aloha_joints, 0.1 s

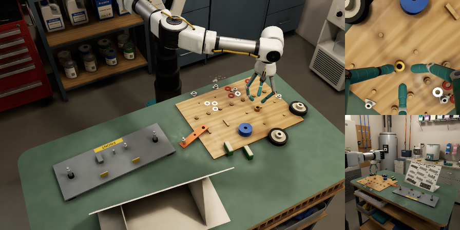R joints 89 -3 -93 52 -90 86 39, 588 158 84, 0 -1 -100, -96 -27 0, 33, tips 0 -23 200, 20 12 200, -20 12 200. Torso joints 388. Base. Camera 1349 -592 1066, -62 28 -73, 44 90 -2
[1.554, -0.051, -1.628, 0.906, -1.570, 1.509, 0.686, 0.19, 0.000, -0.023, 0.200, 0.020, 0.012, 0.200, -0.020, 0.012, 0.200, 0.388, 0.000, 0.000, 0.000]

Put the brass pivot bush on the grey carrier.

[1.534, -0.071, -1.637, 0.885, -1.583, 1.483, 0.683, 0.19, 0.000, -0.023, 0.200, 0.019, 0.012, 0.199, -0.019, 0.012, 0.199, 0.388, 0.000, 0.000, 0.000]
